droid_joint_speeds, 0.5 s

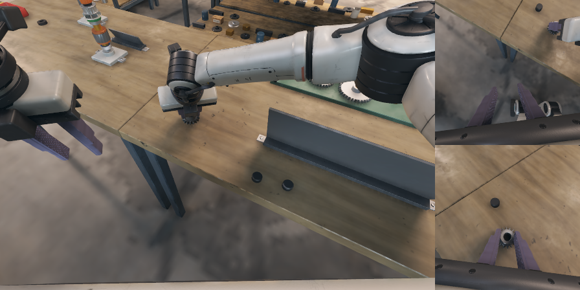R joints 92 -2 -112 71 -111 59 74, 594 74 849, 49 9 -87, 19 -98 0, 31. L joints 111 64 -97 132 94 -91 -102, 369 250 983, 18 3 -98, 17 -98 0, 48. Torso joints 342. Base. Camera 143 -1 1302, 59 -1 -81, -1 -100 0

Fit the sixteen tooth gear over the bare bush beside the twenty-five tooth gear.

[0.21, 0.19, 0.12, 0.22, 0.14, 0.15, -0.08, 0.83, 0.00, 0.00, 0.00, 0.00, 0.00, 0.00, 0.00, 0.62, 0.000, 0.000, 0.000, 0.000]
